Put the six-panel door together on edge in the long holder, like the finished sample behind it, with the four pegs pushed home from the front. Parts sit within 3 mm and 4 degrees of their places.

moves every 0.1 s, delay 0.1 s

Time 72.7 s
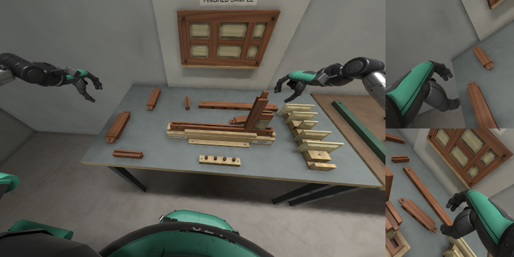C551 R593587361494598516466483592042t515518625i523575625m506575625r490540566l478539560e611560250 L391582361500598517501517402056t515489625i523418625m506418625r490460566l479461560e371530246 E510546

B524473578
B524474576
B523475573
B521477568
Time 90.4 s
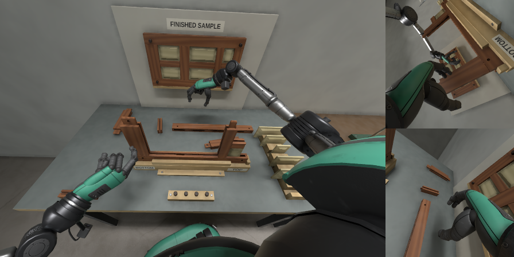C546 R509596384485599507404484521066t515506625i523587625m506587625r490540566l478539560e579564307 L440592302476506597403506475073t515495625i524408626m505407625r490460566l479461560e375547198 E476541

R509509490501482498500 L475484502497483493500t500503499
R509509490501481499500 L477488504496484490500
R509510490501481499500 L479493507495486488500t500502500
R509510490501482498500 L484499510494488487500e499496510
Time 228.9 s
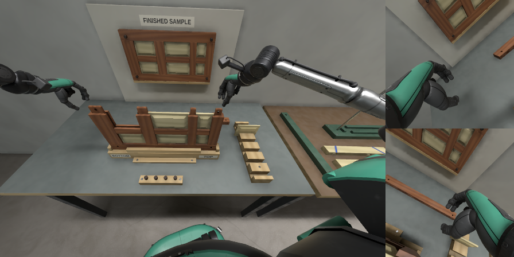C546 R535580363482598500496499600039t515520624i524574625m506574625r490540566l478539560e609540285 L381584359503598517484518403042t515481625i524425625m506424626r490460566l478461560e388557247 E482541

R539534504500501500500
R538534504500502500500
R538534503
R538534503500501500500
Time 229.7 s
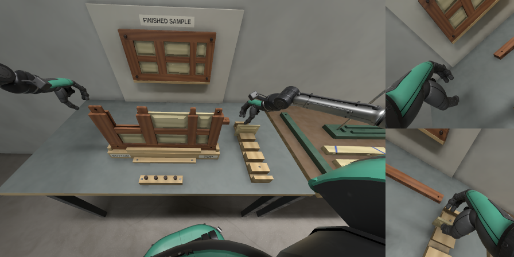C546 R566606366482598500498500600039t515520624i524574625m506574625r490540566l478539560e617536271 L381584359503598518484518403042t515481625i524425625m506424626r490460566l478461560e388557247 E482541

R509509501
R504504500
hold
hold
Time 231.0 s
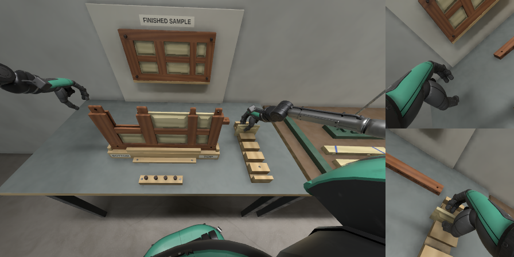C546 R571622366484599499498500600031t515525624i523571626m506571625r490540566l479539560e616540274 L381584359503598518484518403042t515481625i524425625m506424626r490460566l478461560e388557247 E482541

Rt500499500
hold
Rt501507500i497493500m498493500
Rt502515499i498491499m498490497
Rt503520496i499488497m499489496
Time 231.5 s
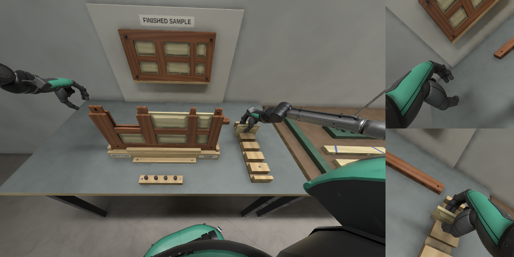C546 R571623366485599499498500600026t515526624i522568626m505567625r490540566l479539560e616540274 L381584359503598518484518403042t515481625i524425625m506424626r490460566l478461560e388557247 E482541

Rt503521495i500488497m500489495
Rt503523492i500489496m500489495
Rt502524491i500489496
Rt502525490i499489496
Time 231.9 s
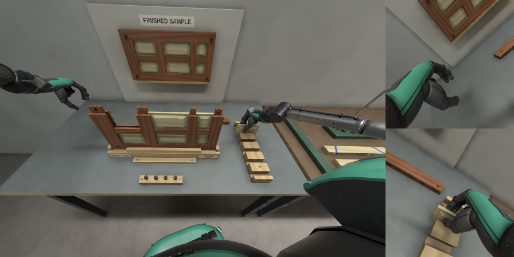C546 R571623366485599499498500600013t517534624i522562625m504562623r490540566l479539560e616540274 L381584359503598518484518403042t515481625i524425625m506424626r490460566l478461560e388557247 E482541

hold
Rm501490495
hold
hold
R500493500
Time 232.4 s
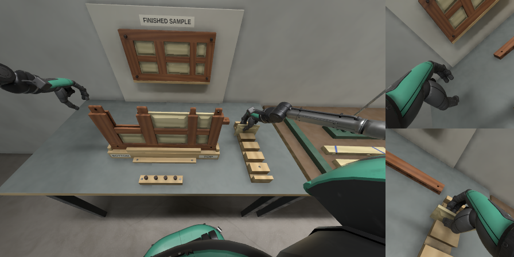C546 R571623366485599499498500600013t517535624i522562625m504562623r490540566l479539560e616540274 L381584359503598518484518403042t515481625i524425625m506424626r490460566l478461560e388557247 E482541

R500484500
R498473499
R494465499
R483461497500500501500
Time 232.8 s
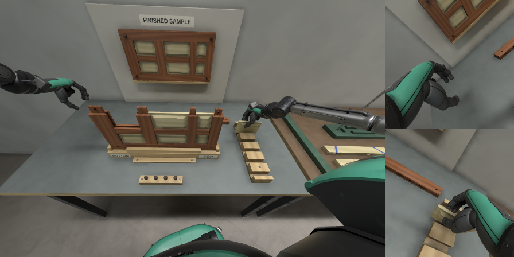C546 R570615366485599500498500600012t517535624i522563625m504562623r490540566l479539560e617538272 L381584359503598517484518403042t515481625i524425625m506424626r490460566l478461560e388557246 E482541

R472461495499500502500
R464461494
R460462494499500502500
R459463495499500502500
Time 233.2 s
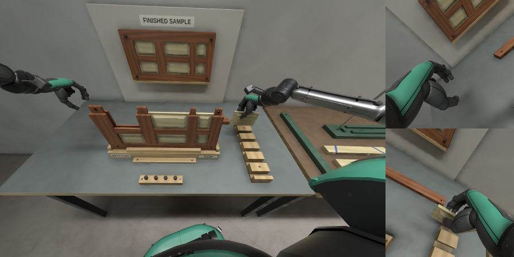C546 R557598364482598499498501600012t517535624i522563625m504562623r490540566l479539560e617536272 L381584359503598518484518403042t515481625i524425625m506424626r490460566l478461560e388557247 E482541

R459463494499500502500
R460463494
R460463494499500502500e487502522
R460463494e483503525
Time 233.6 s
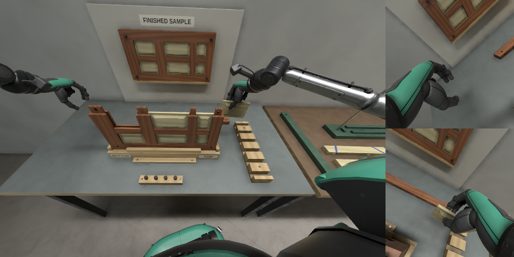C546 R540582362480598498499502600012t517535624i522563625m504562623r490540566l479539560e613539279 L381584359503598518484518403042t515481625i524425625m506424626r490460566l478461560e388557247 E482541

R460462494499500502500e481503526
R459463494499500502500e477501528
R459464494
R458465493499499501500
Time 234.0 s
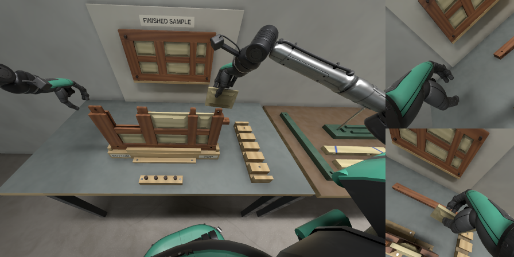C546 R522566359477597497499503600012t517535624i522563625m504562623r490540566l479539560e605540290 L381584359503598518484518403042t515481625i524425625m506424626r490460566l478461560e388557247 E482541

R456468492499499502500
R454471491
R453474490
R451478488501500500500e460489523
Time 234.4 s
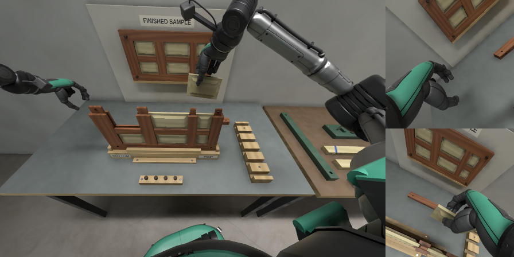C546 R502553356475597496498504600012t517535624i522563625m504562623r490540566l479539560e590538303 L381584359503598517484518403042t515481625i524425625m506424626r490460566l478461560e388557247 E482541

R450482487
R449486486501500499500
R448489485501500498500
R448494484501500498500
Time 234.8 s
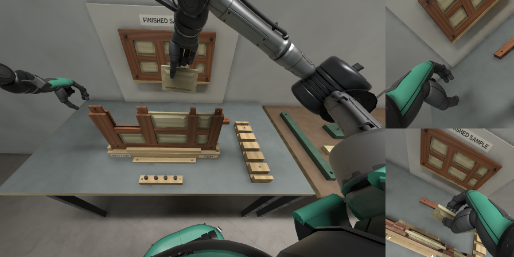C546 R480545350476597497498503600012t517535624i522563625m504562623r490540566l479539560e571534312 L381584359503598518484518403042t515481625i524425625m506424626r490460566l478461560e388557247 E482541

R448497483502499498500e453489506
R448500483502499498500e454488502
R449501483502500498500
R449503482502500498500
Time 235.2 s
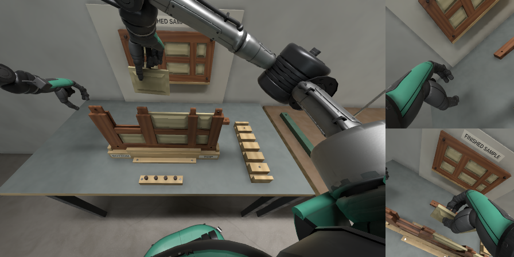C546 R458545343480598499497501600012t517535624i522563625m504562623r490540566l479539560e550529315 L381584359503598518484518403042t515481625i524425625m506424626r490460566l478461560e388557247 E482541

R449503482502499498500e454482491 L500500500
R453504484502499498500e457481488
R459505486e463490488
R474509491501500500500
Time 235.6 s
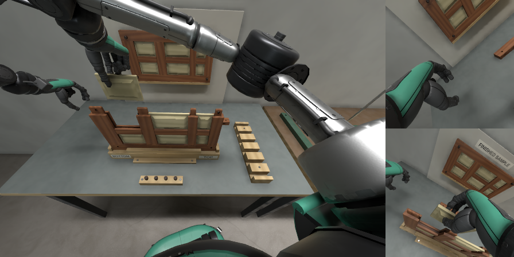C546 R439547337483599501497499600012t517535624i522563625m504562623r490540566l479539560e530523311 L381585359503598518484518403042t515481625i524425625m506424626r490460566l478461560e389557247 E482541

R488511496
R497505500
hold
hold
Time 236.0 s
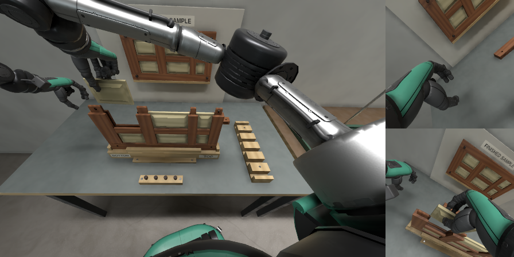C546 R431549334484599502497498600012t517535624i522563625m504562623r490540566l479539560e523523308 L381584359503598518484518403042t515481625i524425625m506424626r490460566l478461560e388557246 E482541

hold
R499500501499499499500
R499501503498498499500
R500501503498497499500
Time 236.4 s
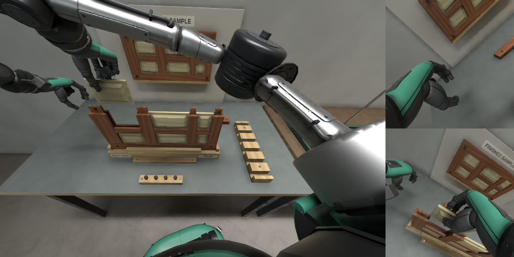C546 R431550335484599500496499600012t517535624i522563625m504562623r490540566l479539560e523523308 L381584359503598518484518403042t515481625i524425625m506424626r490460566l478461560e389557247 E482541

R500501503499497500500
R500501502499498500500
R500501500
hold
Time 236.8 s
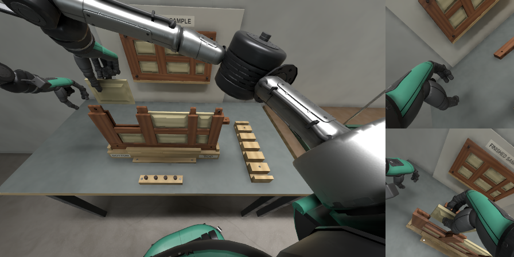C546 R431550336485599498492501600012t517535624i522563625m504562623r490540566l479539560e523523309 L381584359503598518484518403042t515481625i524425625m506424626r490460566l478461560e388557247 E482541

R500501499
R500504500
R501508500
R501512500
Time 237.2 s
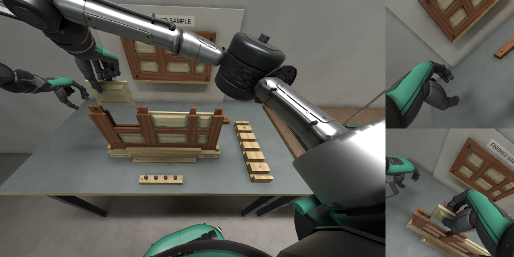C546 R431552336485599498492501600012t517535624i522563625m504562623r490540566l479539560e523524309 L381584359503598518484518403042t515481625i524425625m506424626r490460566l478461560e388557247 E482541

R500515500
R500516500
R500516500
R501513500
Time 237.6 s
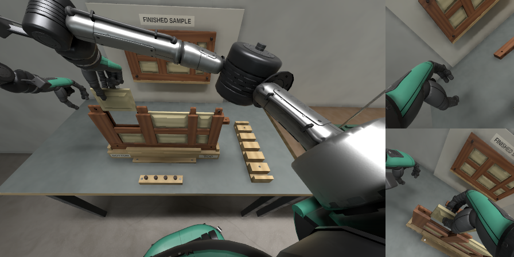C546 R431559336485599498492501600012t517535624i522563625m504562623r490540566l479539560e524527309 L381584359503598518484518403042t515481625i524425625m506424626r490460566l478461560e389557247 E482541

R501510500
hold
R500501499
hold
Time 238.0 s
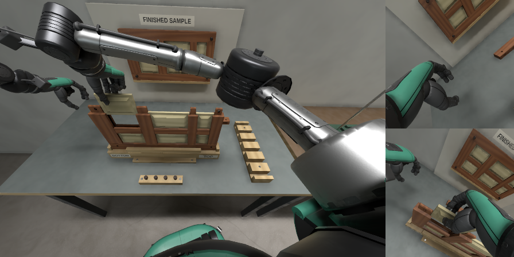C546 R431562336485599498492501600012t517535624i522563625m504562623r490540566l479539560e525530310 L381584359503598518484518403042t515481625i524425625m506424626r490460566l478461560e388557247 E482541

hold
R500504500
R500509500
R500518500
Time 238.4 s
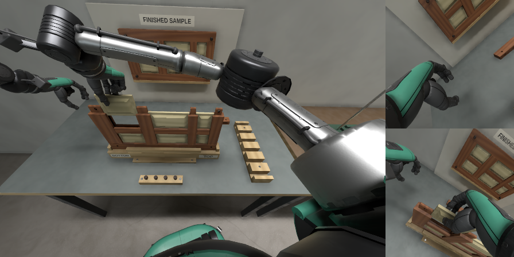C546 R431564336485599498492501600012t517535624i522563625m504562623r490540566l479539560e525530310 L381584359503598518484518403042t515481625i524425625m506424626r490460566l478461560e388557247 E482541

R500524500e503509501
R500525499e501509500
R500522499e502509500
R500518499
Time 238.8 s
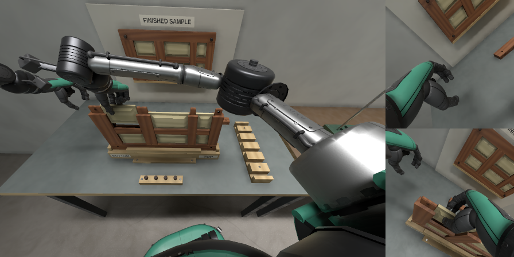C546 R431574336485599498492501600012t517535624i522563625m504562623r490540566l479539560e525535310 L381584359503598518484518403042t515481625i524425625m506424626r490460566l478461560e389557247 E482541

R500515500
R500510500
R501507500
hold
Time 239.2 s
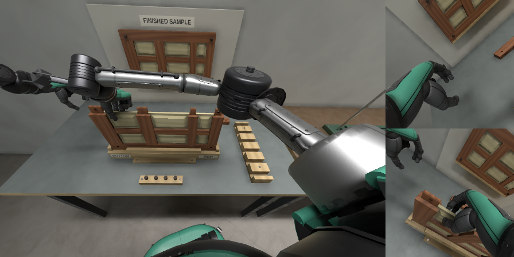C546 R431580335485599498492501600012t517535624i522563625m504562623r490540566l479539560e526538310 L381584359503598517484518403042t515481625i524425625m506424626r490460566l478461560e389557247 E482541

hold
R500501500
hold
Rt501519493i499491497m500493496
Rt500506498i500497499m500497499
Rt500499500i500501500m500501500
Rt500499500i500501500m500501500
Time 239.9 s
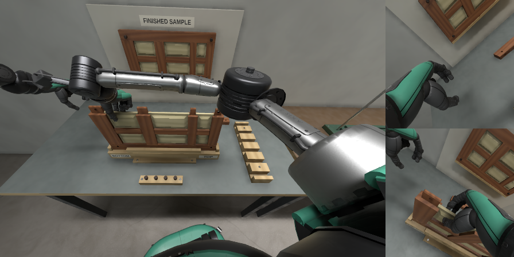C546 R431580336485599498492501600013t517535624i522563625m504562623r490540566l479539560e526538310 L381584359503598518484518403042t515481625i524425625m506424626r490460566l478461560e389557247 E482541

Rt500499500i500502500m500502500
Rt500498500i500502500m500502500
Rt500493500i500506500m500506501
Rt499486500i501512501m501513502
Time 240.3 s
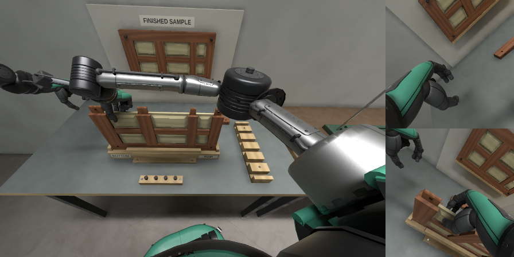C546 R431581336485599498492501600018t517532624i522566625m504565623r490540566l479539560e526538310 L381584359503598518484518403042t515481625i524425625m506424626r490460566l478461560e389557247 E482541

Rt498482500i501516501m502518502
Rt498481500i501518500m502520501
Rt499481500i500518500m501519501
Rt500486500
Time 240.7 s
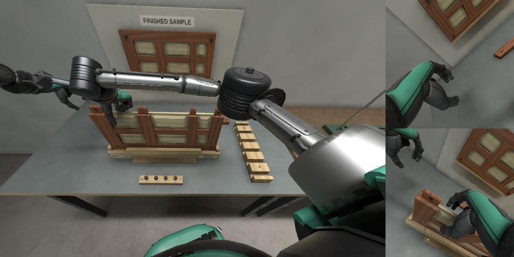C546 R431581336485599498492501600055t515514625i523583626m505584625r490540566l479539560e526538310 L381584359503598518484518403042t515481625i524425625m506424626r490460566l478461560e389557247 E482541

Ri500504500m500505500
Rm500499500
hold
hold
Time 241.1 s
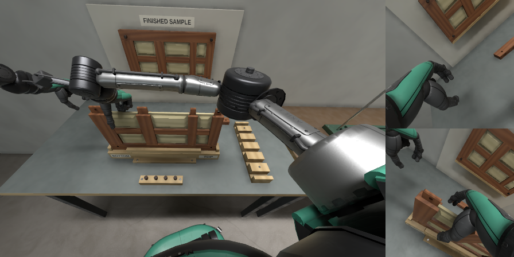C546 R431581336485599498492501600080t515500625i523594626m506595626r490540566l479539560e526538310 L381584359503598518484518403042t515481625i524425625m506424626r490460566l478461560e389557247 E482541

R500500500
R500500501
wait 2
R500498500
R500493500
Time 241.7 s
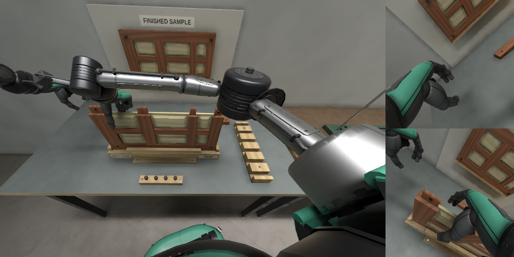C546 R431581336485599498492501600080t515499625i523594626m506594626r490540566l479539560e526538310 L381584359503598518484518403042t515481625i524425625m506424626r490460566l478461560e389557247 E482541

R500485500
R501473499
R502463500
R506459505e503479501
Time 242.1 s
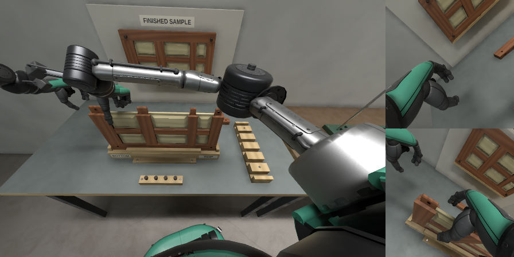C546 R431576336485599498492501600080t515499625i523594626m506594626r490540566l479539560e525536310 L381584359503598518484518403042t515481625i524425625m506424626r490460566l478461560e389557247 E482541

R512465513500501501500
R523484526
R531504536500501501500
R535516540500501502500
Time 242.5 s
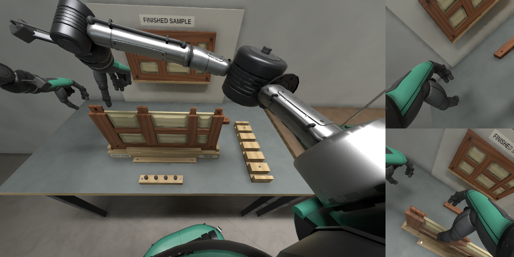C546 R435560340484599498493501600080t515499625i523594626m506594626r490540566l479539560e530529312 L381584359503598518484518403042t515481625i524425625m506424626r490460566l478461560e389557247 E482541

R534519540e532510506
R534519539500501502500
R533520538
R533521538501501502500
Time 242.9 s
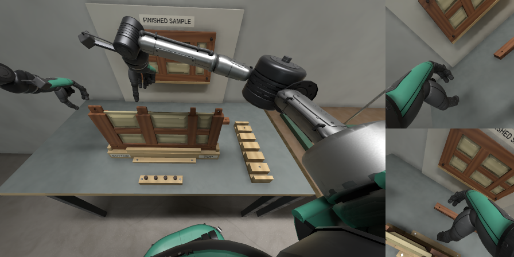C546 R451568359482598498494501600080t515499625i523594626m506594626r490540566l479539560e543534314 L381584359503598518484518403042t515481625i524425625m506424626r490460566l478461560e388557247 E482541

R533521539501501502500
R534521539500501502500e520508499
R534521538
R534522536500501501500
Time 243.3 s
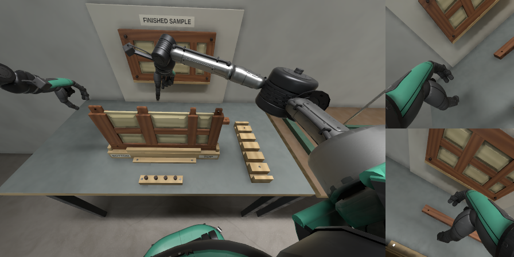C546 R465578376479598498496501600079t515499625i523594626m506594626r490540566l479539560e553539314 L381584359503598518484518403042t515481625i524425625m506424626r490460566l478461560e388557247 E482541

R533525534501501502500
R534529531501501502500
R534533527500501502500
R534537521500502502500e513513496
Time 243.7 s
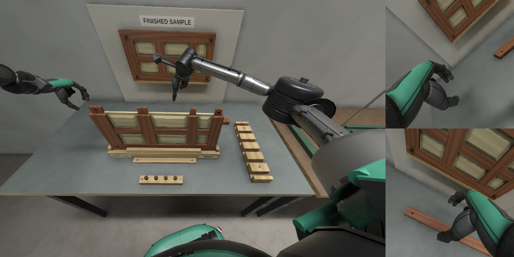C546 R480589391477597499496500600079t515499625i523594626m506594626r490540566l479539560e559545313 L381584359503598518484518403042t515481625i524425625m506424626r490460566l478461560e389557247 E482541

R532541515e514513495
R530544508501501501500e515516494
R528545501e516518492
R525543496500501501500e515517492
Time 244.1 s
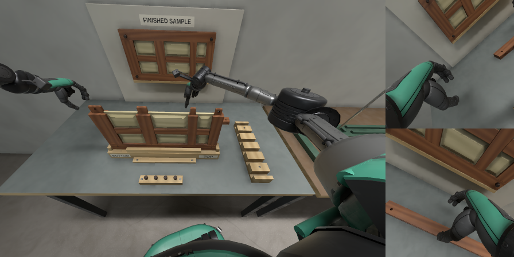C546 R494607398475597499498500600079t515499625i523594626m506594626r490540566l479539560e564551311 L381584359503598517484518403042t515481625i524425625m506424626r490460566l478461560e388557247 E482541

R520539493e512515492
R513529493e508511494
R507517495e505506496
R503508497e503503498
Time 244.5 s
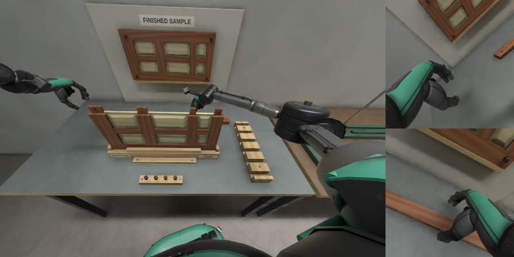C546 R503623396474597499499500600079t515499625i523594626m506594626r490540566l479539560e569557308 L381584359503598518484518403042t515481625i524425625m506424626r490460566l478461560e388557247 E482541

Re501501499
hold
hold
R500507500t500502500i500499500m501498500
